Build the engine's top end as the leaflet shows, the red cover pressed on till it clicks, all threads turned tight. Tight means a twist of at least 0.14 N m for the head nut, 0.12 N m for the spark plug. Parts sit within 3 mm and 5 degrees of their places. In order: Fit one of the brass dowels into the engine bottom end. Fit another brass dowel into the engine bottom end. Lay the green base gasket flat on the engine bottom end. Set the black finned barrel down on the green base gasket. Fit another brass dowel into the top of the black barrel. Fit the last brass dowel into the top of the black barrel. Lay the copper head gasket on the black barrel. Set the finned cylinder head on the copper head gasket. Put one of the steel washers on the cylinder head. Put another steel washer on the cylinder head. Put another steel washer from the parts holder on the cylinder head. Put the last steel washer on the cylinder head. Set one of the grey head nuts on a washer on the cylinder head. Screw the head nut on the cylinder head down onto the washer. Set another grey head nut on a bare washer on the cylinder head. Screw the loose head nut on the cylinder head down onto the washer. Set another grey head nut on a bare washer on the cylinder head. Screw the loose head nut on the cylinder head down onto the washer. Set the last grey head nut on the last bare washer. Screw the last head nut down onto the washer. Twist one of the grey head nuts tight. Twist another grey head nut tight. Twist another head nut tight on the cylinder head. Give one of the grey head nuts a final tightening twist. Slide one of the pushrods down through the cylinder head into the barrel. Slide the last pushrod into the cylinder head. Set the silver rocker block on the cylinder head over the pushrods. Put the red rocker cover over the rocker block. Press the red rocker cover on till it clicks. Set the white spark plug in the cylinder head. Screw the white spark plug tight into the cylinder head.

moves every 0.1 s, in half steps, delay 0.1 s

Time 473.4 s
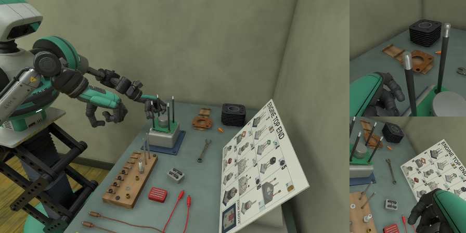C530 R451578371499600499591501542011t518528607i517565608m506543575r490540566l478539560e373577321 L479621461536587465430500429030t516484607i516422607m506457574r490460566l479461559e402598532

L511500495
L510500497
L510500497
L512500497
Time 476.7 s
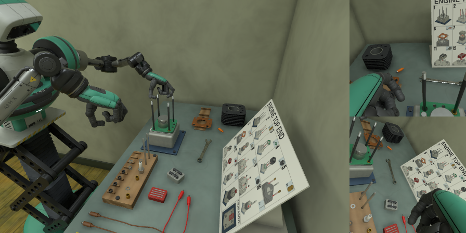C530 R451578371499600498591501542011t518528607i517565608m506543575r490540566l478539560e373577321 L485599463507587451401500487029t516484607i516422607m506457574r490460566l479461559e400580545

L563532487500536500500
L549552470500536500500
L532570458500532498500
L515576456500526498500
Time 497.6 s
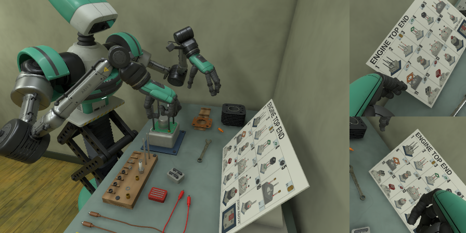C530 R489578380499600499599501516011t518528607i517565608m506543575r490540566l478539560e401577352 L525578441500600500423500564096t515512623i521395624m504394625r487393622l472396602e501589517

hold
hold
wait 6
L517510512500496502500t500491502i500503501m500504500r500504500l500503502e503490526
L537524528502492504500t500485502i500509501m500509500r500509500l501507504e504476554
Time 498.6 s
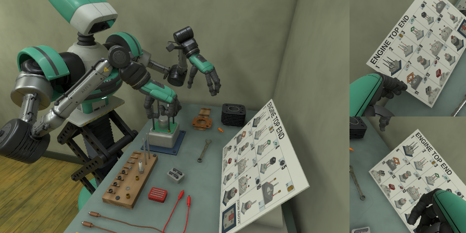C530 R489578380499600499599501516011t518528607i517565608m506543575r490540566l478539560e401577352 L525578441500600500423500564096t515512623i521395624m504394625r487393622l472396602e500589517

L559536546503488508500t500484501i500511501m500512500r500511500l501509505e501476568
L571544557503486508500t500488500i500512500m500512500r500511500l501509504e494490559
L577548560503484508500t500491500i501511500m500512500r500511500l500510504e489502547
L579548560505484508500t500495500i501510500m500511500r500511500l500505502
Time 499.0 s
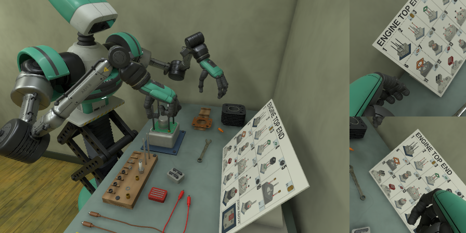C530 R489579380499600499599501516011t518528607i517565608m506543575r490540566l478539560e401577352 L538586451495600503418495557071t515494625i521408626m504408625r488407622l473407608e501585529

L579548562505482510500t500494500i500501500m500501500r500506500l499503501
L577548564505480510500t500490499i500501500m500499500r500504500l500503500
L579546564505478510500t500501500m500501500
L579548562505478510500t500499500i500504500m500504500
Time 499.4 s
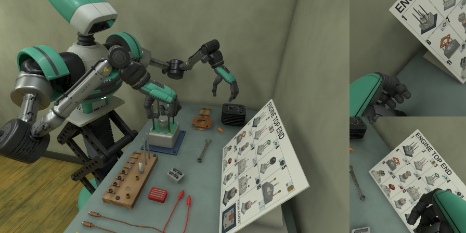C530 R489578380499600499599501516011t518528607i517565608m506543575r490540566l478539560e401577352 L554596464487599505412487545058t515485624i521413626m504412625r488415622l473414610e499586535

L579550560505480508500t500505500i500503500
L579550560505482508500
L579550558505484506500
L579548556505486506500
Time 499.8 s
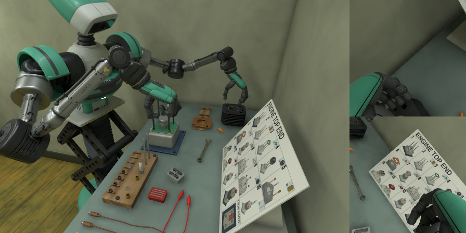C530 R489578380499600499599501516011t518528607i517565608m506543575r490540566l478539560e401577352 L573608478479598506407478530059t515490624i521417626m504416625r488416622l473414609e500584534

L572546550504486504500
L561538542504488504500
L546528531502490502500
L532518521502494502500
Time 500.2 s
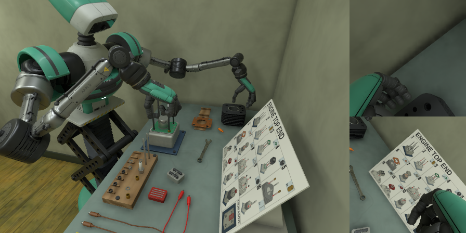C530 R489578380499600499599501516011t518528607i517565608m506543575r490540566l478539560e401577352 L586616487474596506406474522059t515490624i521417626m504416625r488416622l473414609e502582528

L517508510502496500500
hold
L500500500
hold
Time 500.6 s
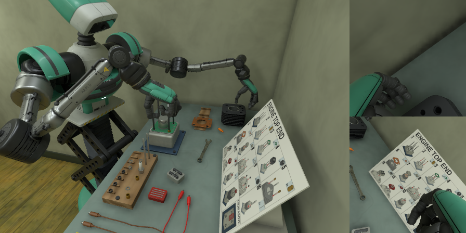C530 R489578380499600499599501516011t518528607i517565608m506543575r490540566l478539560e401577352 L588617488474596506406473520059t515490624i521417626m504416625r488416622l473414609e503581527

hold
hold
L502514500
L504530498
L504542498
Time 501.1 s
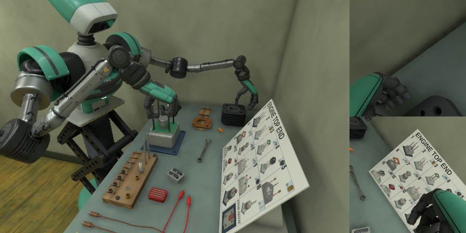C530 R489578380499600499599501516011t518528607i517565608m506543575r490540566l478539560e401577352 L588620488474596506406473520059t515490624i521417626m504416625r488416622l473414609e503581527

L504542498
L502536500
L500528500
L498516500
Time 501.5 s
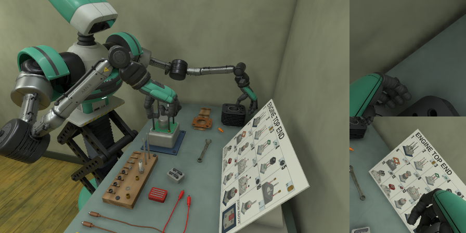C530 R489578380499600499599501516011t518528607i517565608m506543575r490540566l478539560e401577352 L589628488474596506406473520059t515490624i521417626m504416625r488416622l473414609e502583525

L500506500
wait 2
Lt500497500i500502500m500503500r500503500l500502500
Lt500495500i500505500m500505500r500505500l500504500
Lt500495500m500505500r500505500l500504500
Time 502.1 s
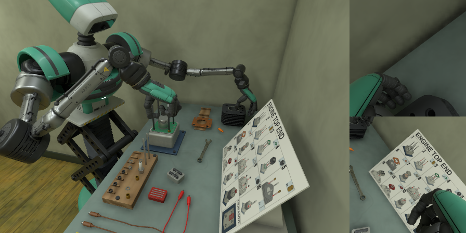C530 R489578380499600499599501516011t518528607i517565608m506543575r490540566l478539560e401577352 L589629488474596506406473520058t515490624i521417626m504417625r488416622l473415609e502584525

Lt500495500i500505500m500505500r500505500l500504500
Lt500496500i500505500m500505500r500505500l500504500
Lt500496500i500506500m500505500r500505500l500504500
Lt500496500i500506500m500505500r500505500l500504500
